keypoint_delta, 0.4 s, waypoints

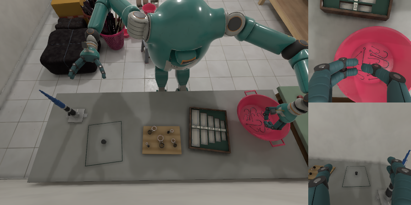R -322 532 403, 4 14 -99, -99 -12 -6, 126, tips 0 -75 146, 12 74 147, -12 74 147. L 585 707 230, -13 99 -3, 3 4 100, 6, tips 0 12 129, 12 -11 131, -12 -11 131. Base. Camera 1567, -1 90 44, 100 1 0

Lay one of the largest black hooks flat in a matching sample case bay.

R500500500i500500500m500500500 L514498502533502506527502498i500500500m500500500
